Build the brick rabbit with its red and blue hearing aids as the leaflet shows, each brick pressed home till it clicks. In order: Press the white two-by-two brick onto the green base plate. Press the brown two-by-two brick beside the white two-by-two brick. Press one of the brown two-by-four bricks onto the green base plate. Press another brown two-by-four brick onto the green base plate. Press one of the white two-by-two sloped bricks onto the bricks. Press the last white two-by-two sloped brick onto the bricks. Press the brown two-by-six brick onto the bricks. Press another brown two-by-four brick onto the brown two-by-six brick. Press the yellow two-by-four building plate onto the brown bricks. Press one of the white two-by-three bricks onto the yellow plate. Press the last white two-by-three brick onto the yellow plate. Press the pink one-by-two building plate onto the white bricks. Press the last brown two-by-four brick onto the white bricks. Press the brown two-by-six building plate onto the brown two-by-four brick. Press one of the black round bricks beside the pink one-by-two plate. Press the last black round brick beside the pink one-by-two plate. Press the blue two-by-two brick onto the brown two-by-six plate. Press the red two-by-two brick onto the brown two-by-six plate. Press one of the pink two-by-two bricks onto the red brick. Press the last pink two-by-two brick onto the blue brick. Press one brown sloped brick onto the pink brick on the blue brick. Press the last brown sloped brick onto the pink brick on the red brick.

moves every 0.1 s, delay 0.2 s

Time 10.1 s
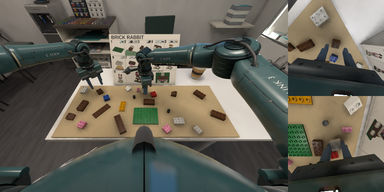C549 R502609356500600500479500598030e563531316 L433607363500600500575500566046e397534300 E500549

R502499443499508500500
R501502443499508500500
R501503444499509500500
R501506450499508500500
R501509459500506500500
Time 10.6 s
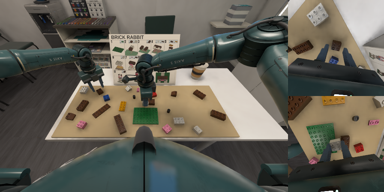C549 R502607328500600500493500600030e571523314 L434610363500600500575500566046e397535300 E500549

R500511475
R500511489499501500500
R500507498
R500503500
hold
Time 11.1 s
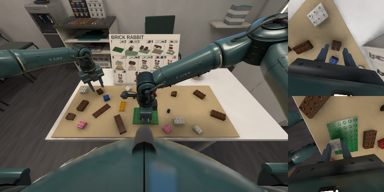C549 R503612313500600499501501600030e571524314 L434610363500600500575500566046e397535300 E500549

R500500500
R500501500 L500501500
R499505500500501500500 L500506500
R498509500e494501501 L500511500
R500507500e496501501 L500514500
R503502501 L500514500
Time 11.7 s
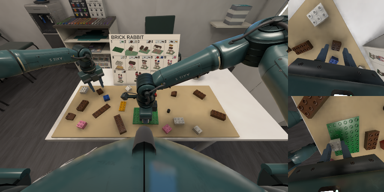C549 R503614313500600499502501600030e570525314 L434611363500600500575500566046e397536300 E500549

L500511500
R502501502 L500507500500500500460
R499500501 L500503500500500500460
R497501500 L500501500500500500460
R497504499 L501500500500500500463
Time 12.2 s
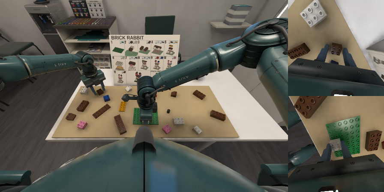C549 R503615313500600499501501600030e570525314 L434617363500600500575500566042e398538301 E500549

R499507499
R499509500
R500510500
R500509499
R500509499500500500500
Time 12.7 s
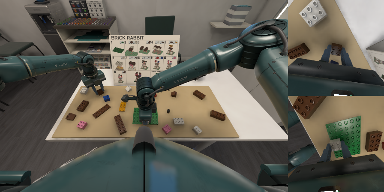C549 R503616313500600499502501600031e569526315 L434617363500600500575500566030e398539301 E500549

R500506499
R500503499
R500502499
hold
hold
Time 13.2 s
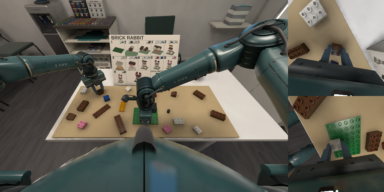C549 R503616313500600499502501600030e569526314 L434617363500600500575500566030e398538301 E500549

R499502499500500500510
R499502499500500500509
hold
hold
R500498500 L500499500
R500496500 L500497500
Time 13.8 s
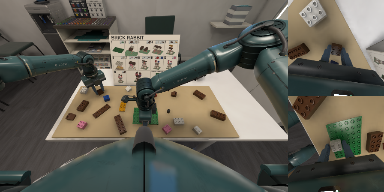C549 R503617313500600499502501600039e569526315 L434617363500600500575500566030e398538301 E500549

R502488502500499500500 L502489499500501500500
R506476503500498500500 L507478496500502500500
R515471507499495500532 L518474490500506500500
R529473514499492500500 L532480482500510500500
R540483521500490500500 L542490477500513500500e506491504
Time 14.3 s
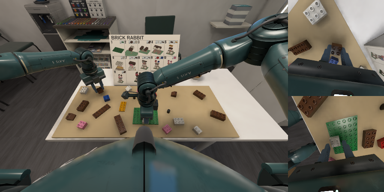C549 R506608314500600499498501600040e574521313 L437610361500600500578500563030e397535300 E500549

R546494524500488500500 L547497474500514500500e512492508
R548501525500488500500e540502483 L549500473500515500500
R550503526500488500500e538503482 L549501473499515500500
R549503526500488500500e535505482 L549500474499514500500
R549505525500488499500e530507483 L548501473500514500500
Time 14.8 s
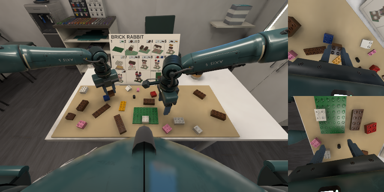C549 R529603327500600499478501598071e595520304 L461607347500600500591500541030e403530304 E500549

R549504526500488499500e527508483 L548502473500515500500
R549503526500488500500e523507484 L549501473500515499500
R550504526500487500500e520507485 L549501473500514500500
R549504526500487500500e516506487 L549501473500514500500
R549503525500488500500 L545503475500513500500
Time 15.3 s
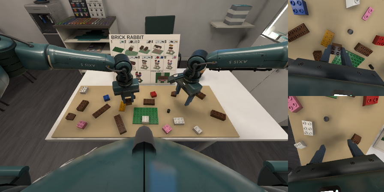C549 R555606341500600499457501590071e609524296 L487607333500600500599500516030e418530311 E500549

R549503526500488500500 L539507478499512499500
R547504524500488499500 L527510485499509499500
R542504523500489499500 L513511493
R531505517501492500500 L504509498
R517508509
